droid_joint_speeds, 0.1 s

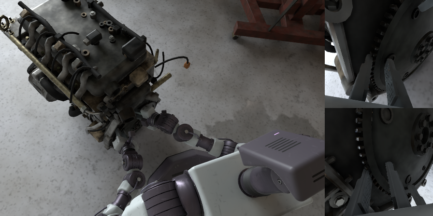R joints 12 -5 -48 89 7 -49 -69, 507 171 302, 63 49 -60, -62 -16 -77, 27. L joints -8 40 -46 110 40 -36 -16, 456 266 261, 85 6 -52, -32 -72 -62, 24. Torso joints 252. Camera 79 271 1416, 34 -20 -92, -32 -94 8

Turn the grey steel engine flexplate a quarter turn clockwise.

[-0.02, 0.01, 0.09, -0.01, -0.14, 0.05, 0.09, 1.00, 0.03, -0.05, -0.04, 0.01, 0.10, -0.06, -0.15, 1.00, 0.002]
